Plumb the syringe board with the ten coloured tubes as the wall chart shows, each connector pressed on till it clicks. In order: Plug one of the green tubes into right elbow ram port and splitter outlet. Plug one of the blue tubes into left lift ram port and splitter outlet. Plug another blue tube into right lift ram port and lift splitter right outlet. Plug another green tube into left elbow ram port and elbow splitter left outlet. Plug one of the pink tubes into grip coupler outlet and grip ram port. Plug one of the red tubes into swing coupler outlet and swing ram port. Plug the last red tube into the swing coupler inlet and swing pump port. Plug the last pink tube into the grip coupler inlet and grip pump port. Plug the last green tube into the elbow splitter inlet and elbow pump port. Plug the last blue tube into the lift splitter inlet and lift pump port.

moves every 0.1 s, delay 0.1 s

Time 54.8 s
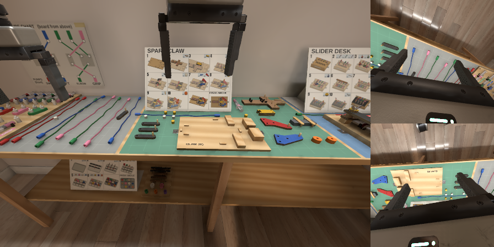C534 R509518318500600500401500486110e570477282 L420531317500600500401500486110e395490251 E492534

hold
R500497500 L500497500
R500491500e500491500 L500491500e500491500
R500483500e500482500 L500483500e500482500
R500476500e500478500 L500476500e500478500
R500475500e499478500 L500474500e501478500
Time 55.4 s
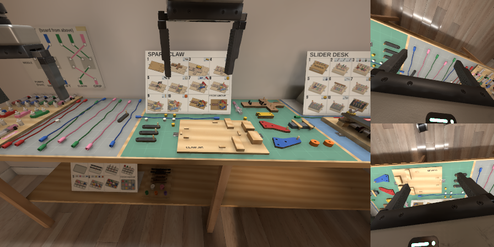C534 R509517318500600500401500486110e570477282 L420530317500600500401500486110e395490251 E492534

R500476500e499479500 L500476500e501478500
R500478500e500479500 L500479500e500479500
R500480500e500479500 L500480500e500479500
R500485500e501480500 L500484500e499481500
R500492500e502486501 L500492500e498487500
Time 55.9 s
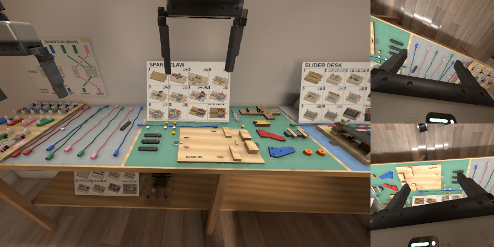C534 R509517318500600500401500486110e570477282 L420530317500600500401500486110e395490251 E492534

L500499500
hold
R500500500
hold
R500500500500501500460 L501500500500499500460
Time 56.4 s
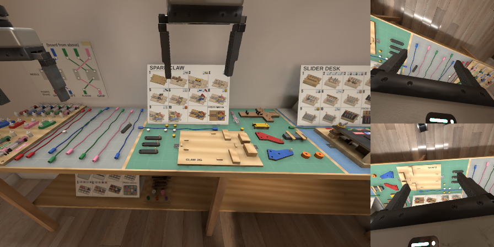C534 R509518318500600500401500486110e570477282 L420532317500600500401500486110e395491251 E492534

R503504502499508504460 L506505501502491496460
R506509504498518510460 L513511502503481492460
R509512505497525513460 L517513502504475488460e487514495
R510512506496527514500 L518513501503472487500
R510511505494529515500e532508492 L516510499502470485500
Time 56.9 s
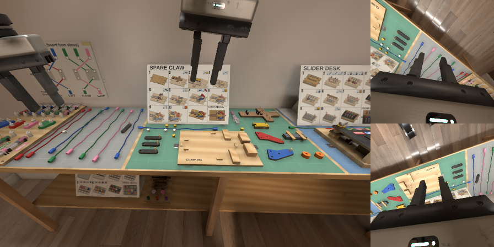C534 R512523320483598499403483520030e581481281 L427537318514599507413516453030e390495249 E492534

R512510505493530515500 L517507499501469484500
R513509504493531515500e536517493 L516504498500468483500e484517487
R514509504492532515500e537521493 L515502497499467482500
R515508504490533515500e537525492 L513500496498467481500
R516505503489533516500e536528491 L512497495497468481500e486517483
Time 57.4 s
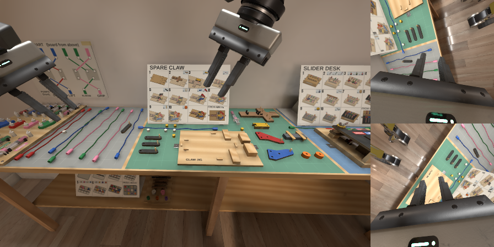C534 R520528322455589504440467573030e601490277 L435539316536590523464536414030e383502241 E492534

R517505503489532516500e535530488 L509495494495469480500
R517504503489531515500e532529485 L507494494494469479500
R518503502488530515500e529530484 L506492493494470479500
R519503501488530516500e527531482 L505491492493471479500e489521482
R519503500488529515500e525533481 L503491492493473479500
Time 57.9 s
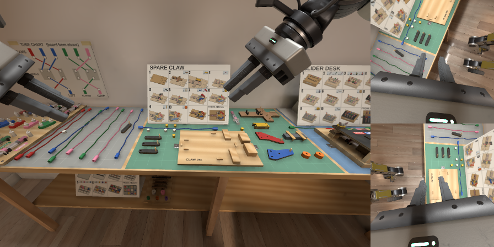C534 R529530323437575518501477597030e618507268 L439535313551576539530527409030e376512231 E492534

R519502500489527514500 L501492492493475480500
R518502499489525514500 L501491492493477481500
R517501499490523513500 L501491492493479482500
R512501499493515508500 L501494495495486488500
L500498498
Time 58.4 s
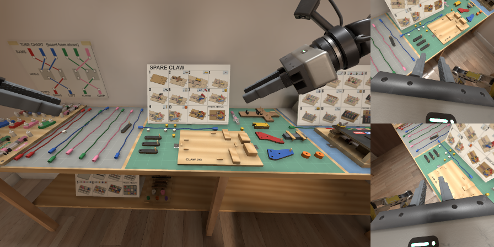C534 R539531323431564534545500589030e626521259 L440531309556564553569500427030e374521223 E492534

hold
R500500500500500500500 L500500500500500500500
R500500500 L500500500
hold
B500500497
